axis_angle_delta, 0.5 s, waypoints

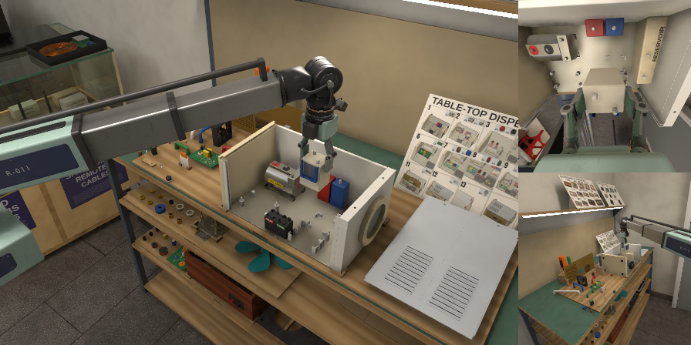R 717 -479 215, 0 1 -100, 0 -100 -1, 59. Base. Camera -33 -926 829, 61 52 -60, 63 -77 -2

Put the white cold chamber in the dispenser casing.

position: -0.3 -3.5 -10.2; rotation: -1.00 -0.08 -0.04 0.3; gripper: 4.9
base: 0.0 0.0 0.0
